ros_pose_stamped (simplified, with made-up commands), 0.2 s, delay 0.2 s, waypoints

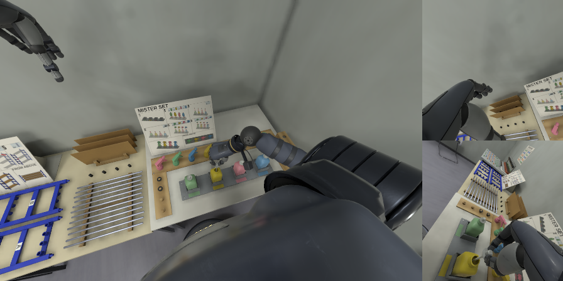R 343 -209 213, 3 4 -100, 50 87 5, 0, tips 15 35 124, 16 57 126, 6 45 63, -10 43 56, -22 42 51. L 601 95 636, 0 0 -100, -100 0 0, 96, tips 15 12 123, 21 -106 124, 4 -106 125, -13 -107 122, -28 -104 102. Base. Head -31 56. Camera 111 -37 830, 48 -29 -83, -52 -85 0
right_pose: {position: {x: 0.3435, y: -0.2088, z: 0.2128}, orientation: {x: 0.259, y: 0.966, z: 0.024, w: 0.009}}
right_gripper: {position: 0.0005}
right_thumb: {thumb_x: 0.0148, thumb_y: 0.0355, thumb_z: 0.1242}
right_index: {index_x: 0.0159, index_y: 0.0569, index_z: 0.1257}
right_middle: {middle_x: 0.0063, middle_y: 0.0450, middle_z: 0.0632}
right_ring: {ring_x: -0.0100, ring_y: 0.0430, ring_z: 0.0559}
right_little: {little_x: -0.0218, little_y: 0.0416, little_z: 0.0514}
left_pose: {position: {x: 0.6014, y: 0.0954, z: 0.6360}, orientation: {x: 0.707, y: -0.707, z: 0.000, w: 0.000}}
left_gripper: {position: 0.0960}
left_thumb: {thumb_x: 0.0151, thumb_y: 0.0120, thumb_z: 0.1231}
left_index: {index_x: 0.0211, index_y: -0.1057, index_z: 0.1242}
left_middle: {middle_x: 0.0040, middle_y: -0.1062, middle_z: 0.1253}
left_ring: {ring_x: -0.0125, ring_y: -0.1069, ring_z: 0.1215}
left_little: {little_x: -0.0281, little_y: -0.1044, little_z: 0.1022}
base: {forward: 0.0000, left: 0.0000, turn_left: 0.000}
head: {pan: -0.547, tilt: 0.980}

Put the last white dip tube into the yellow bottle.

right_pose: {position: {x: 0.3443, y: -0.2090, z: 0.1536}, orientation: {x: 0.259, y: 0.966, z: 0.024, w: 0.011}}
right_gripper: {position: 0.0000}
right_thumb: {thumb_x: 0.0159, thumb_y: 0.0466, thumb_z: 0.1203}
right_index: {index_x: 0.0177, index_y: 0.0450, index_z: 0.1210}
right_middle: {middle_x: 0.0063, middle_y: 0.0444, middle_z: 0.0633}
right_ring: {ring_x: -0.0101, ring_y: 0.0432, ring_z: 0.0557}
right_little: {little_x: -0.0212, little_y: 0.0407, little_z: 0.0521}
left_pose: {position: {x: 0.6016, y: 0.0952, z: 0.6356}, orientation: {x: 0.707, y: -0.707, z: 0.000, w: 0.000}}
head: {pan: -0.537, tilt: 0.977}
